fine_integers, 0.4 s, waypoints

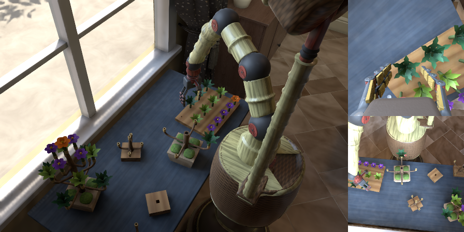R 528 -288 87, 0 0 -100, -52 -85 0, 89. Base. Camera -83 839 1390, 36 -56 -75, -82 -56 3
52760,-28818,8734,30223,-8554,-68,8892,0,0,0

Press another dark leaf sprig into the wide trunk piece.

52732,-28805,8760,30219,-8560,-49,5192,2,5,0
